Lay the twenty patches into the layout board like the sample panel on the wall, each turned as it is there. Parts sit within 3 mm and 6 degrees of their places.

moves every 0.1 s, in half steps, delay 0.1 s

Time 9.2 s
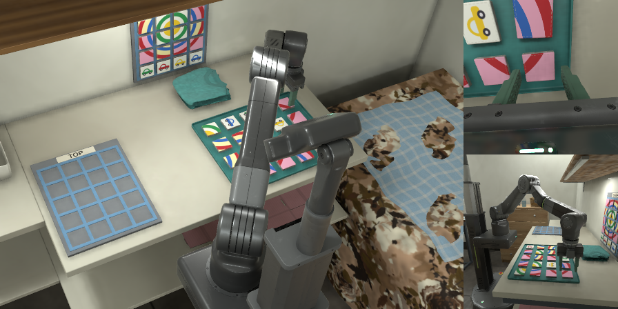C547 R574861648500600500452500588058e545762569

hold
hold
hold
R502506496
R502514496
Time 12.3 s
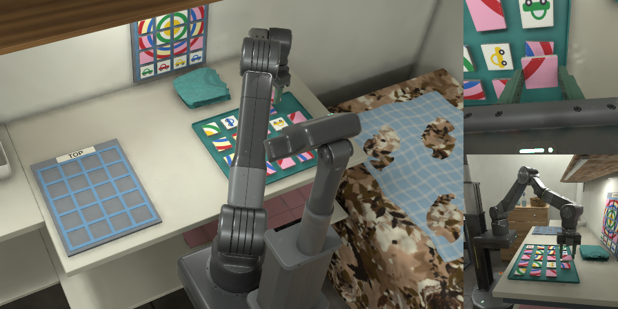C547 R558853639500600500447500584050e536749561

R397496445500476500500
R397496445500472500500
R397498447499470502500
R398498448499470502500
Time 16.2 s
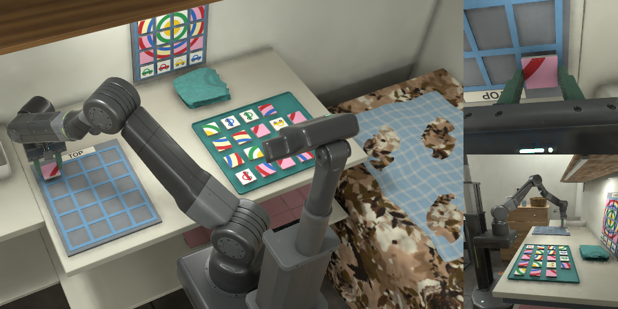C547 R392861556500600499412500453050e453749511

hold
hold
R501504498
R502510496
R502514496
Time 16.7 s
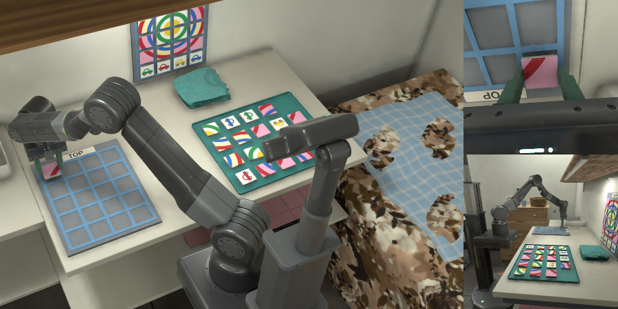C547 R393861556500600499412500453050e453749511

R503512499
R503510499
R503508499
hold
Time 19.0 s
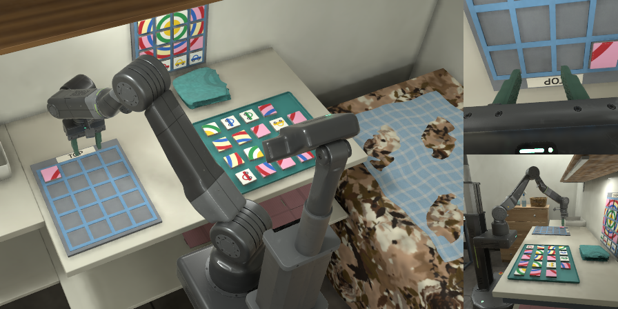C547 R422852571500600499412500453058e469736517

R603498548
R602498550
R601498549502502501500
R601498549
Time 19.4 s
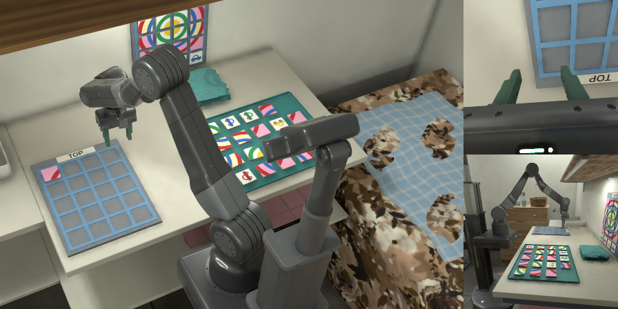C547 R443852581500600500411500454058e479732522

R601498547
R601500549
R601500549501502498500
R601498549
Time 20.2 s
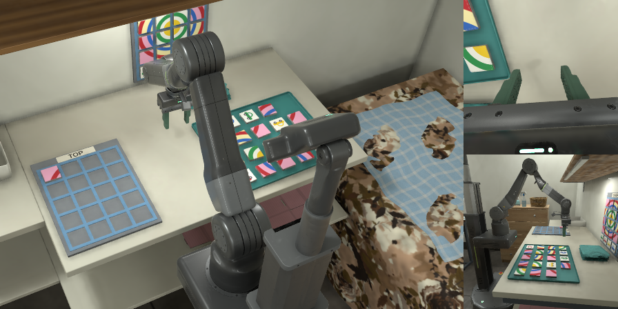C547 R486852603499600500410499456058e500730535

R601500547
R601500549
R599498548
R599498548500502500500
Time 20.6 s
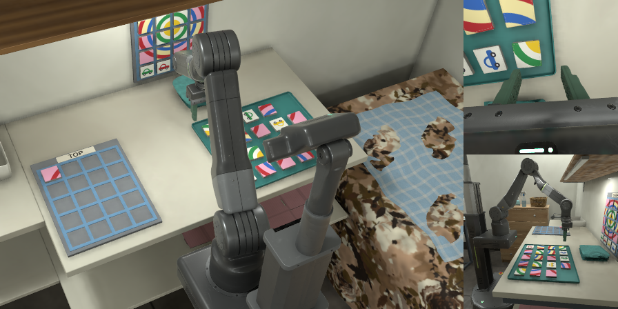C547 R505852612500600500410500456058e510732542

R599498548
R599498548501502498500
R600500547
R599500548
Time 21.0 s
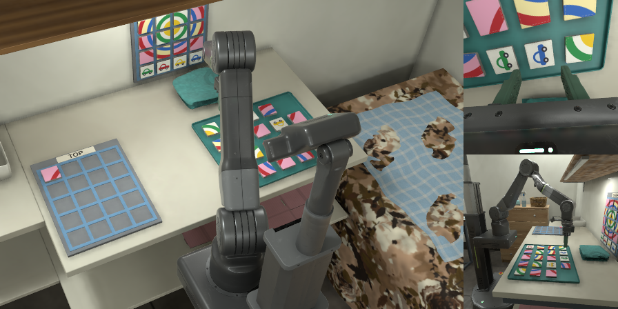C547 R529852624500600500409500458058e520737550

R599504548
R595510547
R587520541502502501500
R574530535
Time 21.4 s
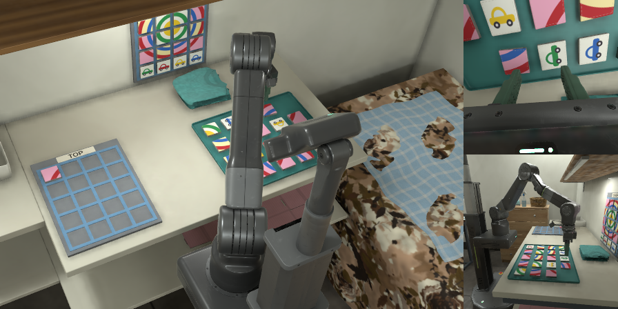C547 R550853635500600500409500458058e531744558

R547534522
R522530510501500498500
R505516503
hold
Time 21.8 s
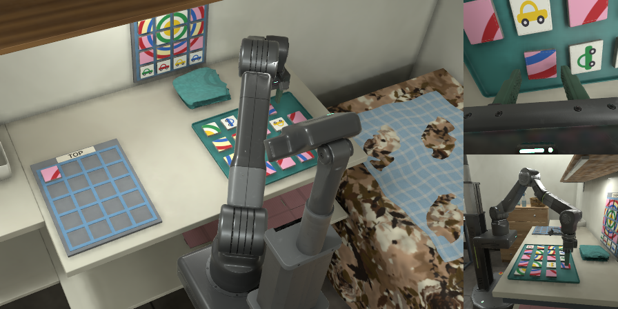C547 R559860639500600500409500458058e537752563

hold
hold
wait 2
R495498496
hold
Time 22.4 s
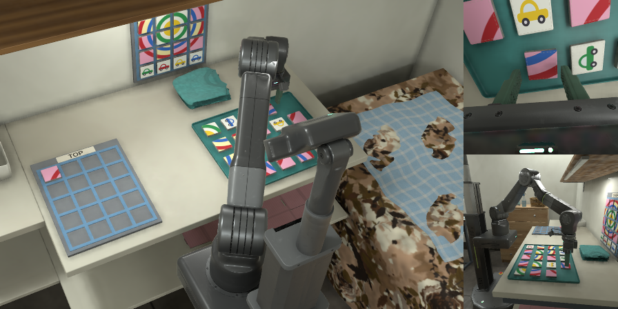C547 R559861640500600500409500458058e537753564

hold
hold
R500506496500498500500
R501514494
R501520494500498500500
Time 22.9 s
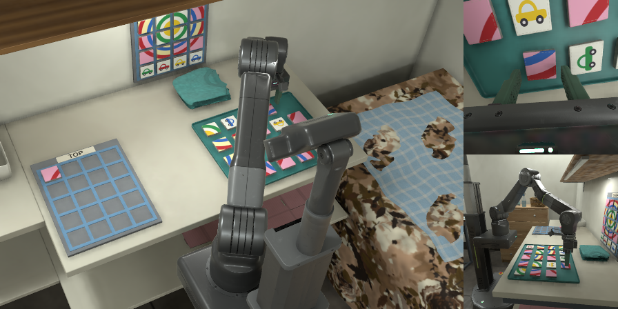C547 R558861639500600500409500458058e537753564

R500520496
R499516497
R500510500
R499504497
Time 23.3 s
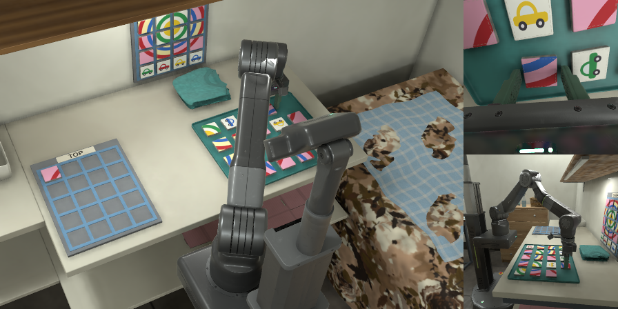C547 R558865639500600500410500457058e537754565

R499500497
hold
hold
R499498497500500500497
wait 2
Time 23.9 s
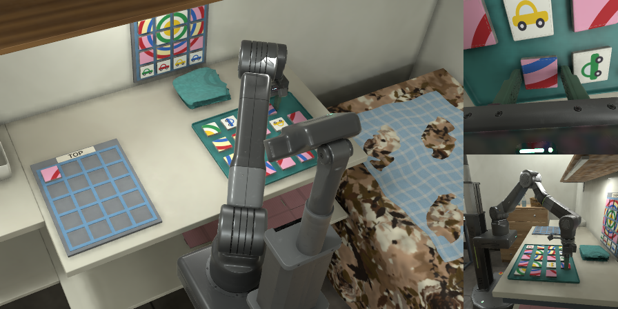C547 R558867639500600500410500457058e537755565

hold
R501498498500500500497
hold
R499498497500500500497
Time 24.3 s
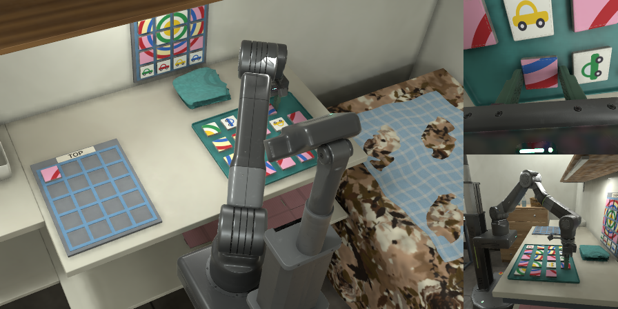C547 R559867639500600500410500457053e537755565

hold
R499498497500500500497
hold
R499494497
R499480497
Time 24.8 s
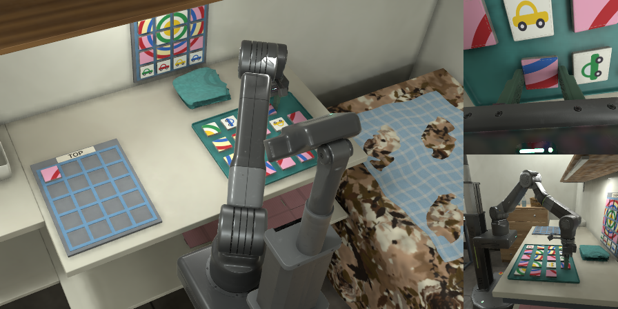C547 R558867639500600500410500457050e537755565

R494462495
R474446485
R447440473
R424452460
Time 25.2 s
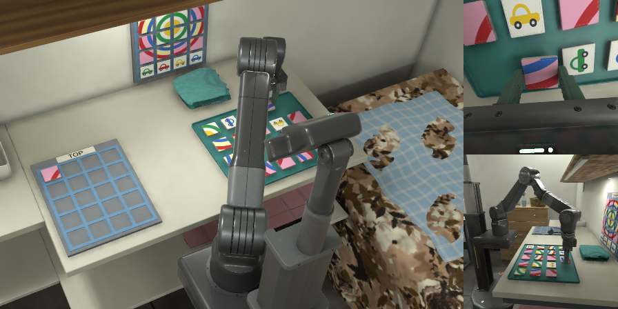C547 R555858637500600500410500457050e536751562

R409470453
R402484450
R400492449500498500500
R402496450
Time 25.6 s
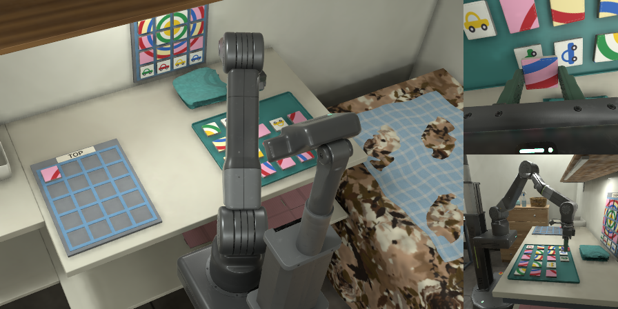C547 R535853627500600500410500457050e526740554

R402498450
R402498450
R400498449
R403498448500498500500
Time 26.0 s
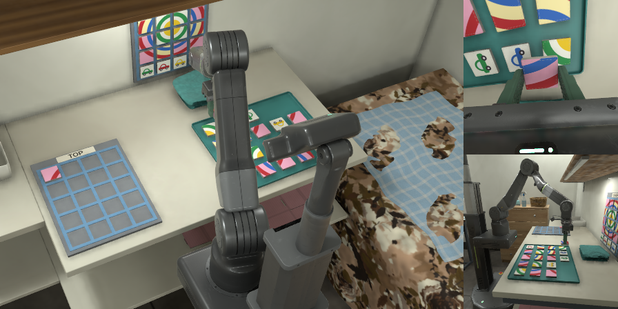C547 R514853617500600500410500456050e516735547

R403498448
R402498450
R402498450
R402498450501498503500
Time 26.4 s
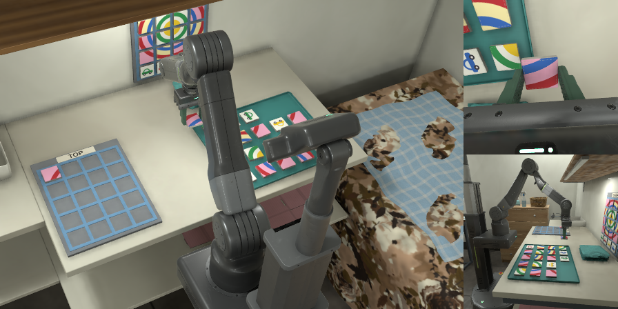C547 R496853607501600500410501456050e505731540

R402498450
R402500450
R402500450
R404498451500498500500
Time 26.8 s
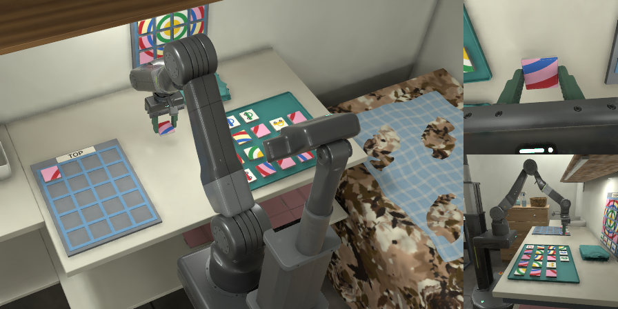C547 R472853596500600501411500455050e495730533

R404498451
R404498451
R405500449
R405500449
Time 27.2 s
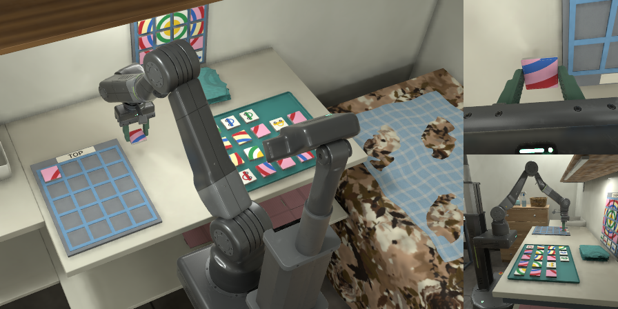C547 R451852585500600501411501454050e485731526

R404498451499498502500
R401498452
R404500451
R404504451
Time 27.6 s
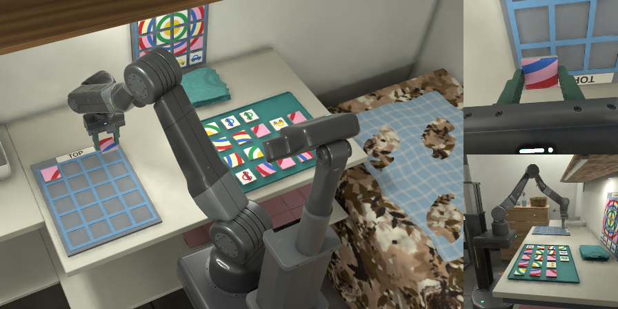C547 R430853575500600500412500453050e475733520

R407510452500498500500
R417522457
R429530462
R456534475499500502500
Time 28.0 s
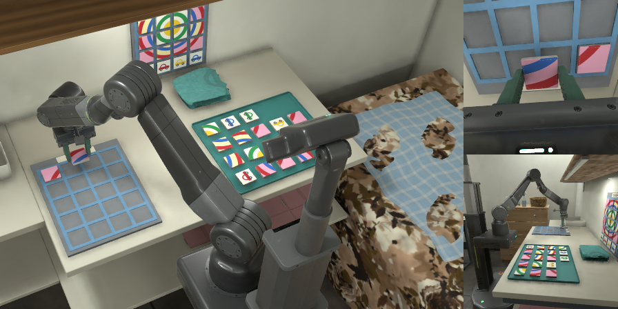C547 R411856565501600501412501453050e464739515

R481530489
R496516498
hold
R503498499
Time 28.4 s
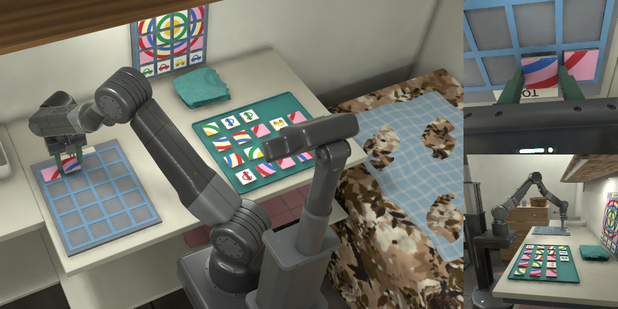C547 R406862563500600500412500453050e459744515

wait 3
R504498500
R506498501
hold
hold
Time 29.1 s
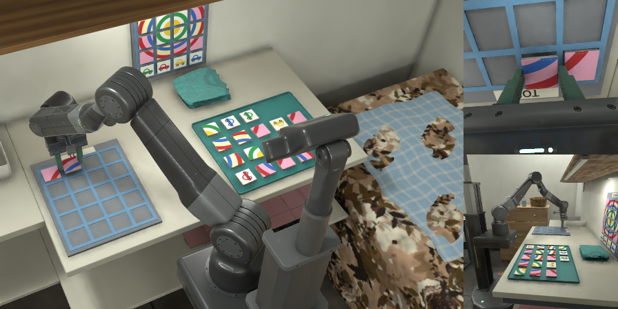C547 R406862563500600500412500453050e459744515

hold
R502504501
R502510501
R502512501
R501512498
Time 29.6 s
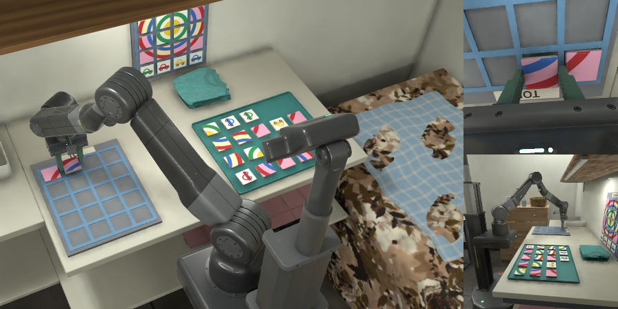C547 R407863563500600500412500453050e459744515

R501510498
R503506499
R503502499
hold
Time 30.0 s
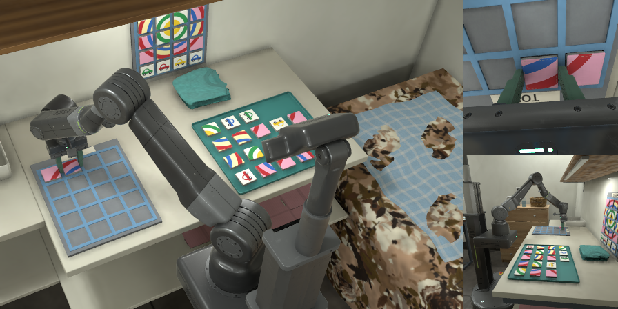C547 R406865563500600500412500453050e458746516

hold
R503498499500500500503
hold
hold
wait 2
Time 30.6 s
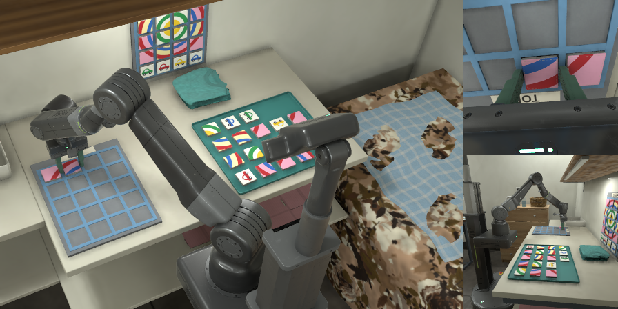C547 R406865563500600500412500453053e458746516

hold
R503482499
R508462502
R532446506
R560442513
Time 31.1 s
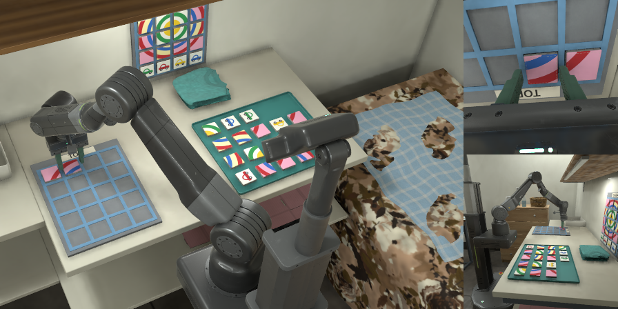C547 R408860563500600500412500453053e459743515

R586452518
R601470521
R607486521
R609494522
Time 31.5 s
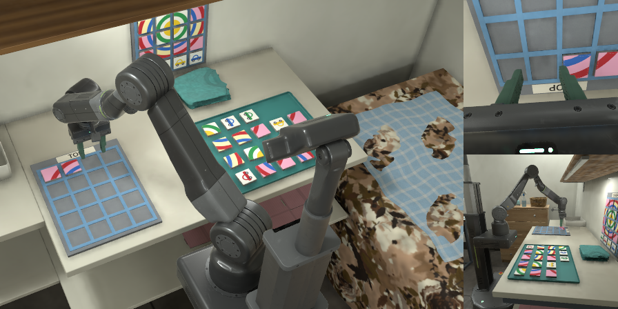C547 R426852567500600500412500453053e471733515

R611498523
R609498522
R609498522
R609498522
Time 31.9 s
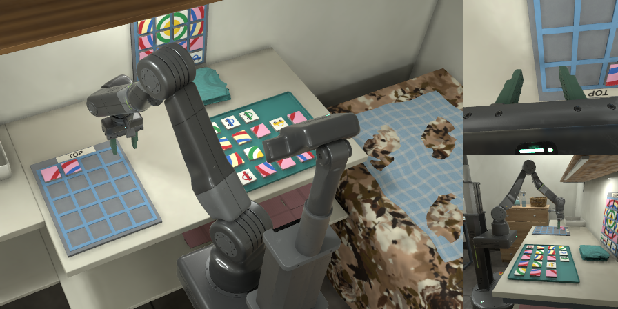C547 R449852572500600500412500453053e483727518

R609498522
R609498522
R609498522500502500500
R607498521
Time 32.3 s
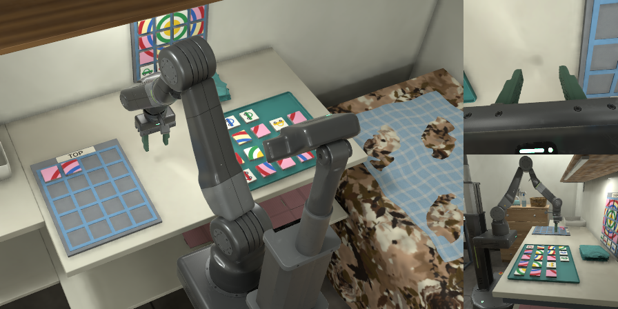C547 R472852577500600500412500453053e494723521

R606498523
R609500522501500498500
R609500522
R607498521
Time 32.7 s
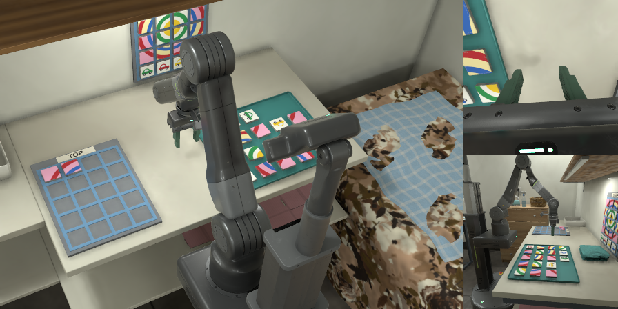C547 R495852583499600500412499453053e505721524

R606498523
R607498521
R607500521
R607498521
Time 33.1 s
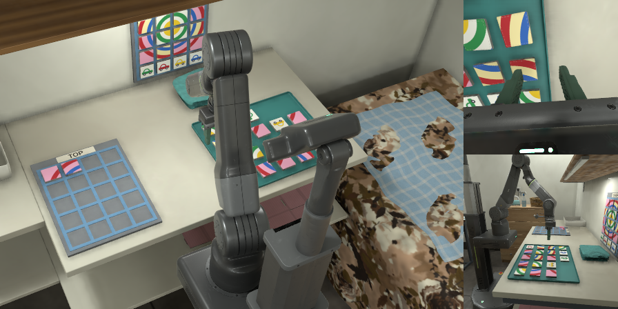C547 R518852588499600500412499453053e516721528

R607498521
R607500521
R606506523
R604512522
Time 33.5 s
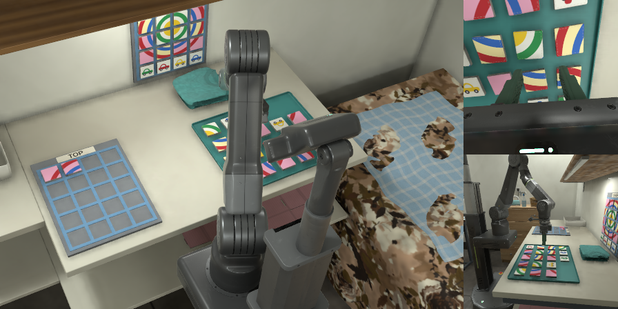C547 R541852593499600500412499453053e527723533

R595522518
R577530514
R549534509501502498500
R522530504
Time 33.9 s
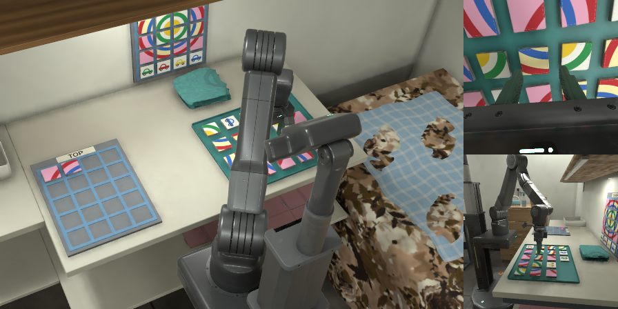C547 R560857597499600500411499454053e537728540

R505516498
hold
R499498497
hold
hold
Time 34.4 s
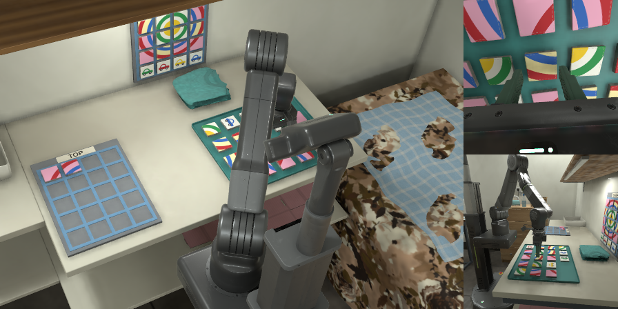C547 R562861597500600500411500454053e539730543

hold
R497498496
R495498496
hold
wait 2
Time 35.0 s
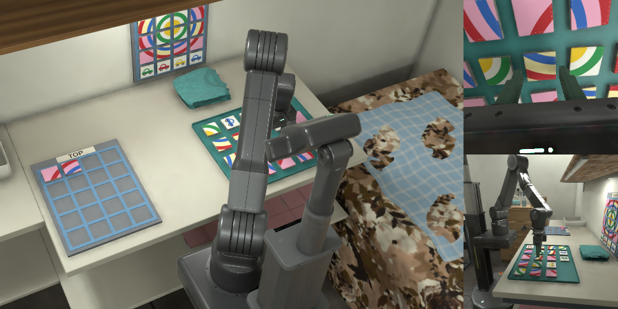C547 R561861597500600500411500454053e539730543

R499506497500500500505
R499516497
R499522497
R499520497
R499516497
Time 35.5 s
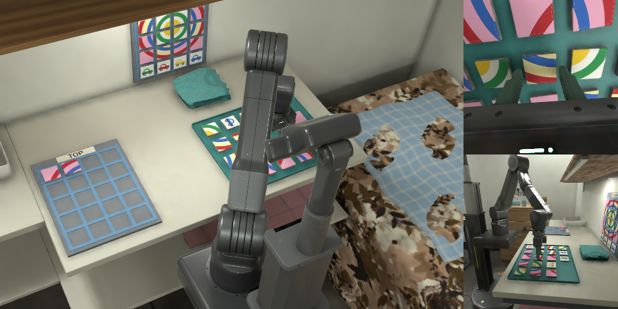C547 R561864597500600500411500454057e539732545

R499510497
R499504497
hold
hold
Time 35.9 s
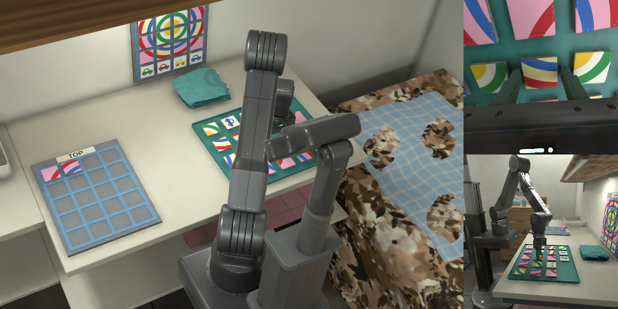C547 R561866597500600500411500454058e539733546

R499498497500500500497
hold
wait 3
R501498498500500500497
hold
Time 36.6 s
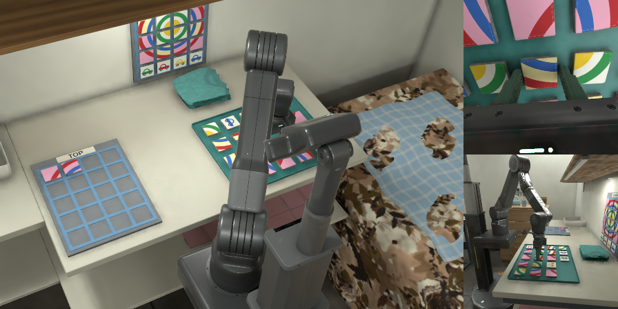C547 R561867597500600500411500454055e539733546

R499498497500500500497
hold
R499498497502500501497
hold
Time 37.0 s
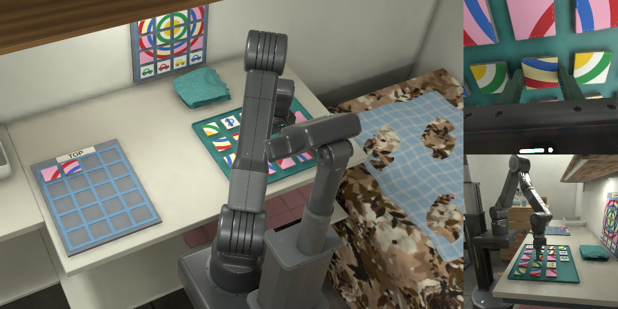C547 R561867597500600500411500454050e539733546

hold
R499496497
R499482497
R493464497
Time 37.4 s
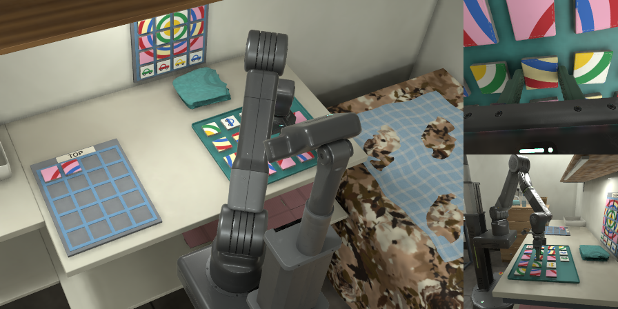C547 R561866597500600500411500454050e539733546

R470448493
R443440489
R419452484
R404470479
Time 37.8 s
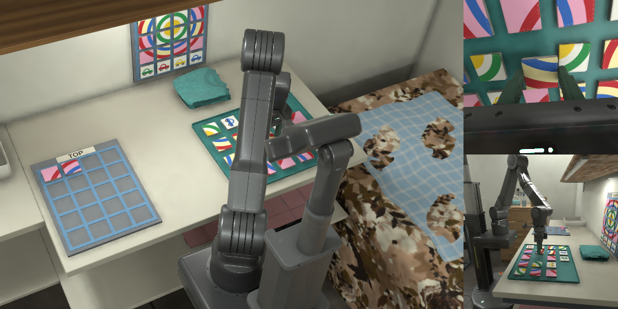C547 R555857596500600500411500454050e535727539

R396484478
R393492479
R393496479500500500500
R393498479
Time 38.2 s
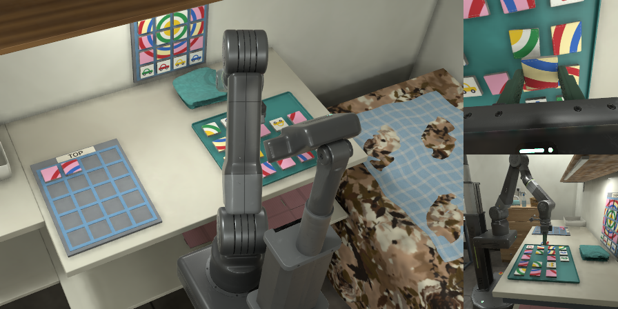C547 R537853592500600500411500454050e524723533

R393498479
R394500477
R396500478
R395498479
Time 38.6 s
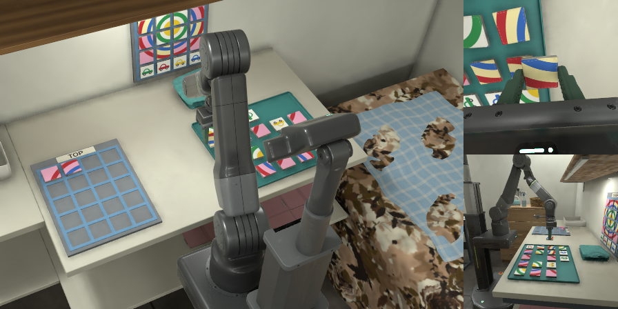C547 R511852587501600500411501454050e513722529

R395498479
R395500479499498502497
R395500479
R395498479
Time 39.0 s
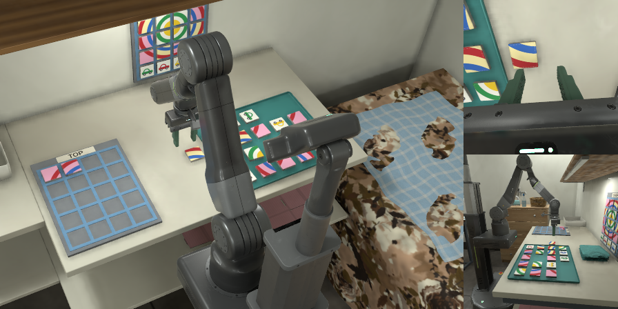C547 R488853583500600500411500454047e502723525

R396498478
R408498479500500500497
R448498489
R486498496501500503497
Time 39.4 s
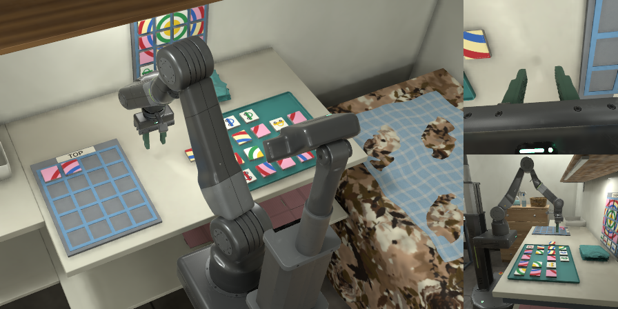C547 R466853579501600500412501453041e492725522

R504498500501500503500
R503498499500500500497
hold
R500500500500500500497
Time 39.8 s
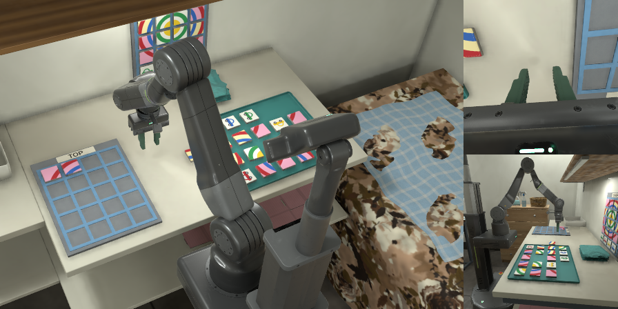C547 R464852578500600500411500454035e491725522

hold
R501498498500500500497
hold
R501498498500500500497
